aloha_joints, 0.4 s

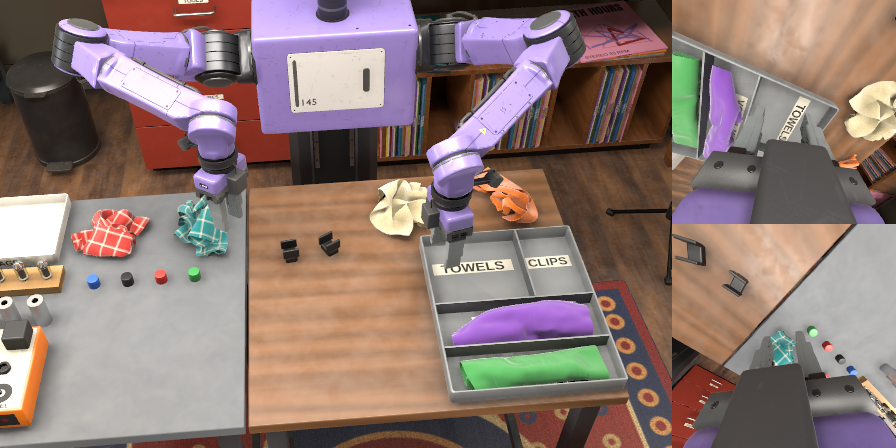R joints 141 58 51 121 -39 -97 28, 421 -228 131, 9 0 -100, 82 -57 7, 33. L joints 125 33 57 91 -33 -94 -3, 527 163 118, 2 0 -100, -97 -22 -2, 53. Torso joints 618. Base. Camera 1461 -80 1177, -69 4 -72, 8 100 -2
[2.186, 0.583, 0.993, 1.591, -0.572, -1.643, -0.045, 0.56, 2.467, 1.012, 0.892, 2.118, -0.683, -1.693, 0.484, 0.35, 0.618, 0.000, 0.000, 0.000]

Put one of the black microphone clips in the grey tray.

[2.243, 0.417, 1.005, 1.696, -0.514, -1.544, 0.236, 0.56, 2.466, 1.013, 0.892, 2.118, -0.683, -1.693, 0.483, 0.35, 0.617, 0.000, 0.000, 0.000]
